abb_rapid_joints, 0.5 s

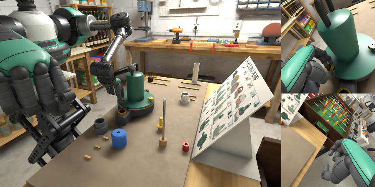R joints 86 73 -62 100 78 -75 22, 535 -360 1125, 0 1 -100, 100 7 0, 14, tips 18 26 107, 17 68 108, 7 43 74, -10 41 66, -22 39 60. L joints 98 8 -114 90 100 -109 -159, 390 72 913, 10 15 -98, 48 -87 -9, 16, tips 17 -29 125, 25 -61 125, 6 -59 125, -9 -40 63, -21 -40 57. Torso joints 291. Base. Camera 753 -484 1254, -38 82 -43, 91 41 -3
T_ROB_R: MoveAbsJ [85.8,73.3,-62.3,99.9,77.7,-75.0,21.7], vmax, fine, tool0;
T_ROB_R: g_MoveTo 14.0;
T_ROB_R: Set_thumb [17.6,26.4,106.6];
T_ROB_R: Set_index [17.5,67.7,107.9];
T_ROB_R: Set_middle [6.5,43.3,74.5];
T_ROB_R: Set_ring [-10.0,40.6,66.0];
T_ROB_R: Set_little [-21.7,38.7,59.7];
T_ROB_L: MoveAbsJ [98.1,8.5,-113.5,89.7,99.8,-109.5,-158.8], vmax, fine, tool0;
T_ROB_L: g_MoveTo 16.2;
T_ROB_L: Set_thumb [16.9,-28.9,124.8];
T_ROB_L: Set_index [24.7,-61.3,125.5];
T_ROB_L: Set_middle [5.8,-58.9,125.2];
T_ROB_L: Set_ring [-9.4,-39.8,62.8];
T_ROB_L: Set_little [-20.9,-39.5,56.5];
Set_torso [291.4];
Set_base [0.0,0.0,0.0];

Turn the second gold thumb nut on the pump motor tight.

T_ROB_R: MoveAbsJ [86.1,73.3,-62.2,100.1,77.7,-75.3,21.8], vmax, fine, tool0;
T_ROB_R: g_MoveTo 14.3;
T_ROB_R: Set_thumb [17.6,26.5,106.6];
T_ROB_R: Set_index [17.6,67.5,107.9];
T_ROB_R: Set_middle [6.5,43.3,73.7];
T_ROB_R: Set_ring [-10.0,40.4,65.5];
T_ROB_R: Set_little [-21.5,38.6,59.7];
T_ROB_L: MoveAbsJ [93.7,12.8,-108.7,76.7,117.6,-106.9,-132.1], vmax, fine, tool0;
T_ROB_L: g_MoveTo 13.2;
T_ROB_L: Set_thumb [14.5,-30.5,124.0];
T_ROB_L: Set_index [23.5,-57.7,125.5];
T_ROB_L: Set_middle [6.8,-56.9,125.2];
T_ROB_L: Set_ring [-10.5,-39.9,65.7];
T_ROB_L: Set_little [-21.1,-39.5,58.6];
Set_torso [289.6];
Set_base [0.0,0.1,0.0];
